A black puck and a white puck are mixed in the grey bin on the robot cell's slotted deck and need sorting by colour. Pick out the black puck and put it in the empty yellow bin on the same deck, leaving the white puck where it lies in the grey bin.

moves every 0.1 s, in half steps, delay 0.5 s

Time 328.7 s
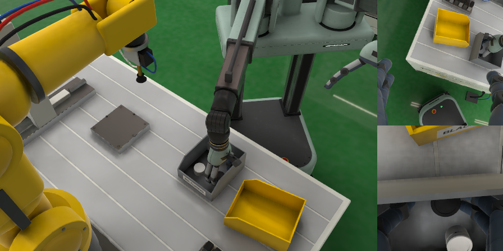C551 R521766414506599487433494426052t500459646i512528647m488530647e525703446 L609681422464585461411482542126t500575645i512426647m488426647e633640468

Rt500510496i500488496m500487495
Rt500515495i500485495m500484494
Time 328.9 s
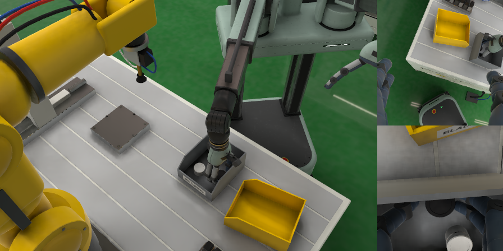C551 R521766414506599487433494426036t500468646i512520647m488522647e525703446 L609681422464585461411482542126t500575645i512426647m488426647e633640468

Rt500516495i500488496m500486495
Rt500517495i500488496
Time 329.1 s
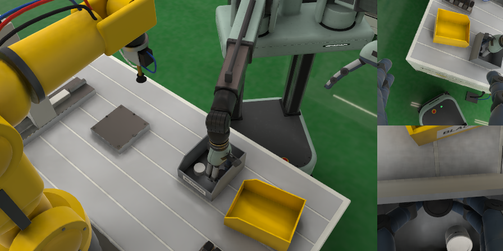C551 R521766414506599487433494426034t500471646i512521647m488522647e525703446 L609681422464585461411482542126t500575645i512426647m488426647e633640468

Rm500487496
hold
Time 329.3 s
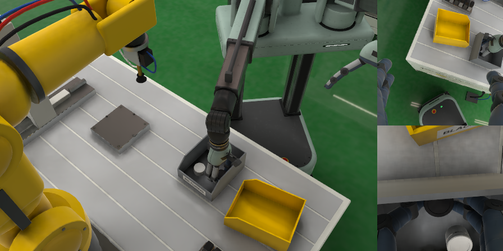C551 R521766414506599487433494426033t500470646i512520647m488521647e525703446 L609681422464585461411482542126t500575645i512426647m488426647e633640468

hold
R499482502
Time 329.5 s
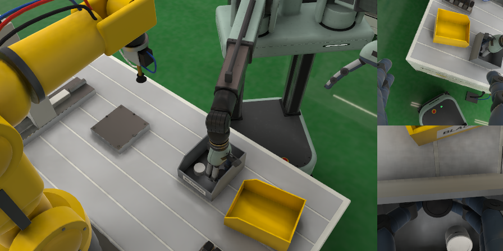C551 R521766414506599487433494426031t500470645i512518646m488520646e525703446 L609681422464585461411482542126t500575645i512426647m488426647e633640468

R499464504
R498442506
R498426506
R497408508
R497392508
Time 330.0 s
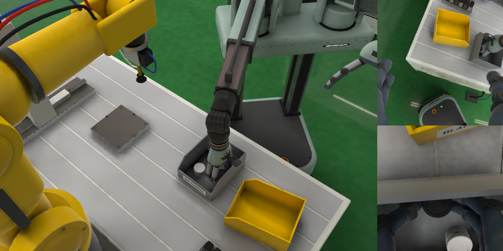C551 R521765415506599487433494426031t500470645i512518646m488520646e525702447 L609681422464585461411482542126t500575645i512426647m488426647e633640468

R502380505498504499500
R511380500497508501500
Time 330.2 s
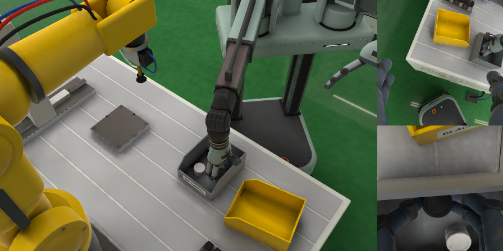C551 R521762415506599487433494426031t500470645i512518646m488520646e524699447 L609681422464585461411482542126t500575645i512426647m488426647e633640468

R530404481492524504500
R548434462485542505500
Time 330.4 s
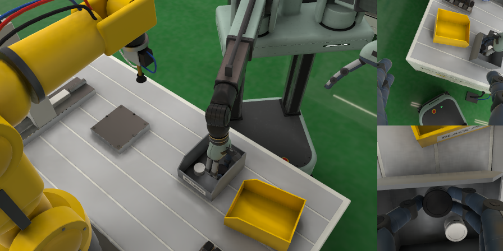C551 R520753415506599487433494426031t500470645i512518646m488520646e524693448 L609681422464585461411482542126t500575645i512426647m488426647e633640468

R560468449480554502500
R567490443477558498500
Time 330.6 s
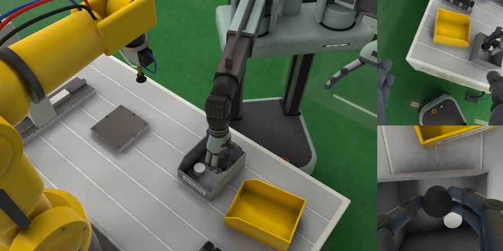C551 R520746416506599486433494426031t500470645i512518646m488520646e524684448 L609681422464585461411482542126t500575645i512426647m488426647e633640468

R568506439484558492500
R571514436489558488500
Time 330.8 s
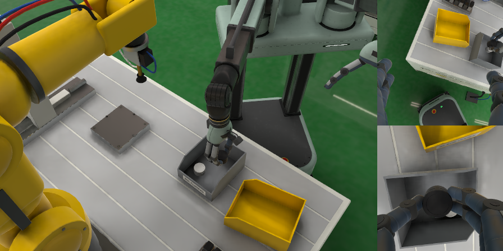C551 R521735416505599485430493429031t500470645i512518646m488520646e526676449 L609681422464585461411482542126t500575645i512426647m488426647e633640468

R570520436500560487500
R567522437510558489500
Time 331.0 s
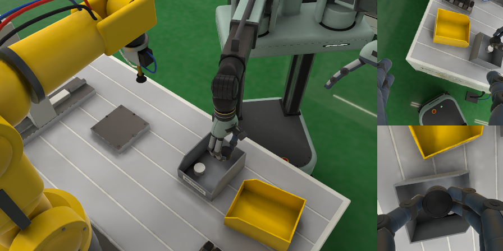C551 R526730412501598480421488440031t500470645i512518646m488520646e533674448 L609681422464585461411482542126t500575645i512426647m488426647e633640468

R564524438518558491500
R561528441519552494500
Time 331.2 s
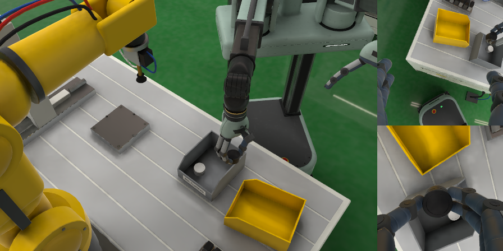C551 R531730406497596474412485456031t500470645i512518646m488520646e539675446 L609681422464585461411482542126t500575645i512426647m488426647e633640468

R549532452514540496500
R534532465509524499500
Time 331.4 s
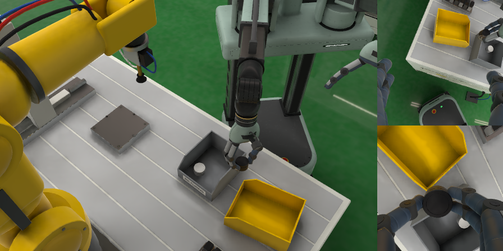C551 R537731401496596472405488473031t500470645i512518646m488520646e545676440 L609681422464585461411482542126t500575645i512426647m488426647e633640469

R517522483
hold
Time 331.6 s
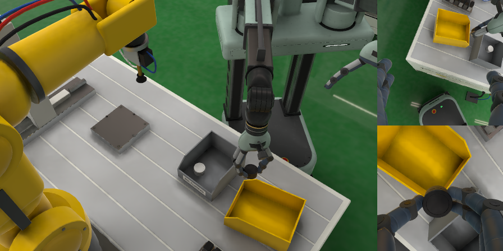C551 R543733395495597477401492490031t500470645i512518646m488520646e550677431 L609681422464585461411482542126t500575645i512426647m488426647e633640469

R503500499
hold
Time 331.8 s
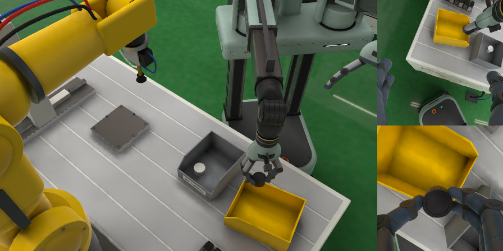C551 R549736390493598484400494506031t500470645i512518646m488520646e555679423 L609681422464585461411482542126t500575645i512426647m488426647e633640469

hold
R499514497
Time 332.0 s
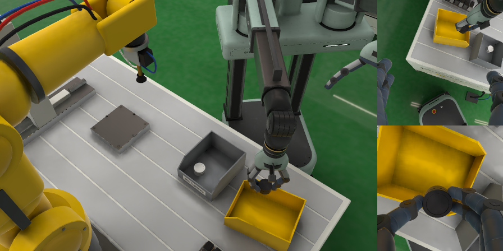C551 R551739387492599487401494512031t500470645i512518646m488520646e557681420 L609681422464585461411482542126t500575645i512426647m488426647e633640468

R497532497
R494554492
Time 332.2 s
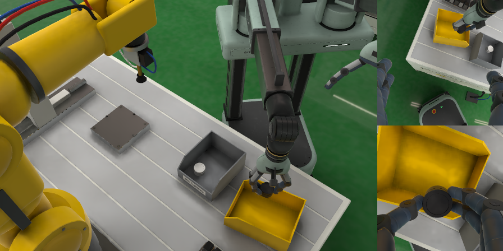C551 R552740386492599487401494513031t500470645i512518646m488520646e557681419 L609681422464585461411482542126t500575645i512426647m488426647e633640469

R493568489
R494574487499500502500
R493572489
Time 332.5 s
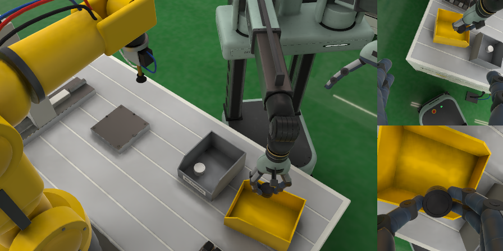C551 R552741386492599487401494513031t500470645i512518646m488520646e557682419 L609681422464585461411482542126t500575645i512426647m488426647e633640469

R496562492
R497550497
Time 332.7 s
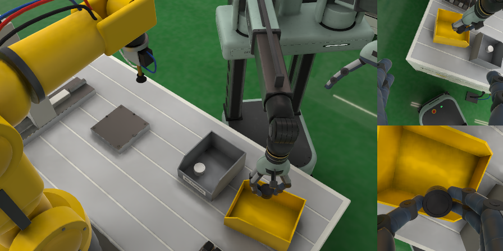C551 R551745386492599487401494513031t500470645i512518646m488520646e556686419 L609681422464585461411482542126t500575645i512426647m488426647e633640468

R498536499
R498526499
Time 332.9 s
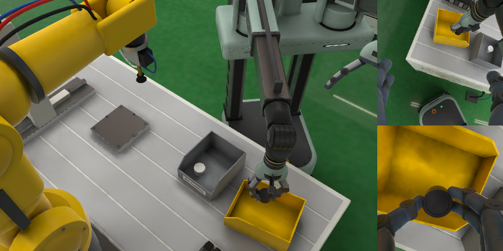C551 R551752384492599487401494513031t500470645i512518646m488520646e556692417 L609681422464585461411482542126t500575645i512426647m488426647e633640468

R499518497
R498516499
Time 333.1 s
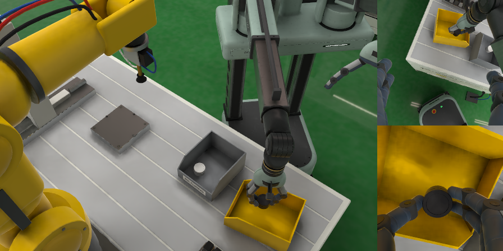C551 R550757384492599487401493513031t500470645i512518646m488520646e556697416 L609681422464585461411482542126t500575645i512426647m488426647e633640468

R500510500
hold
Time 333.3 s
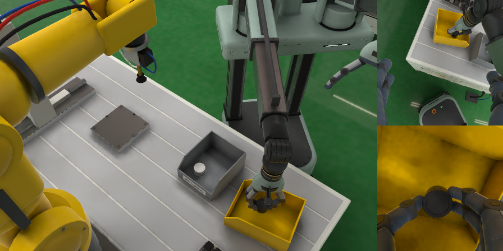C551 R550762383492599487401493513031t500470645i512518646m488520646e556700416 L609681422464585461411482542126t500575645i512426647m488426647e633640468

hold
hold
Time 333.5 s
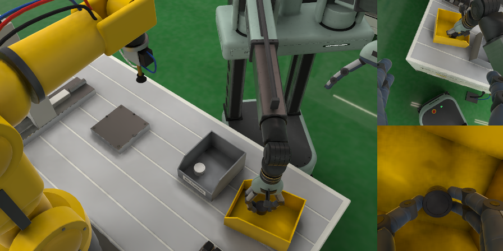C551 R550764383492599487401493513031t500470645i512518646m488520646e556702416 L609681422464585461411482542126t500575645i512426647m488426647e633640468

Rt500509498i500494498m500493498
Rt500501500i500499500m500499500
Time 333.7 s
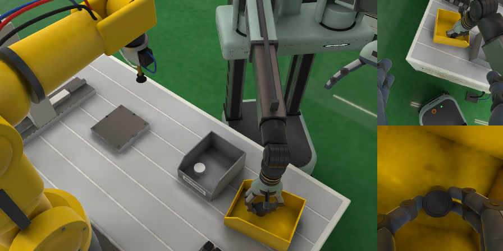C551 R550765383492599487401493513031t500470645i512518646m488520646e555703416 L609681422464585461411482542126t500575645i512426647m488426647e633640468

Rt500498500i500502500m500502500
Rt500496500i500504500m500504500
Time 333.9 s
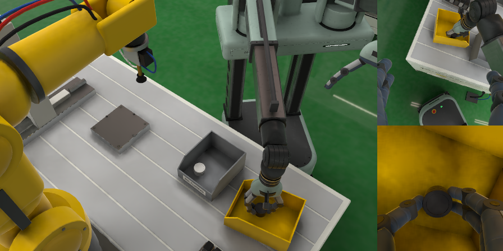C551 R550766383492599487401493513031t500470645i512518646m488520646e555703416 L609681422464585461411482542126t500575645i512426647m488426647e633640468

Rt500490500i500516500m500515500
Rt500489500i500518500m500516500
Rt500495500i500513500m500511500
